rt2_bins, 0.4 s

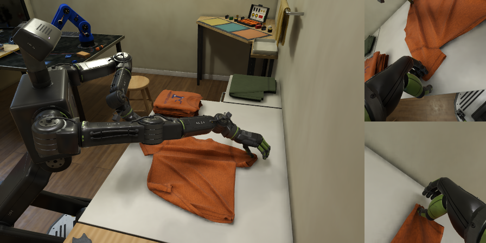R 790 -277 29, 32 -24 -92, 76 -52 40, 37, tips 15 20 124, 21 71 125, 4 71 125, -13 72 122, -28 74 110. L 334 0 23, -14 5 -99, -94 30 15, 33, tips 15 -23 124, 21 -71 125, 4 -71 125, -13 -72 122, -28 -74 110. Base. Camera 219 -983 776, 26 79 -56, 94 -33 -2

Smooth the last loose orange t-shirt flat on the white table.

0 124 129 154 133 133 128 147 128 127 128 128 129 128 128 129 128 128 129 128 128 129 128 125 132 157 128 128 128 149 128 129 128 128 127 128 128 127 128 128 126 128 128 127 128 128 128 128
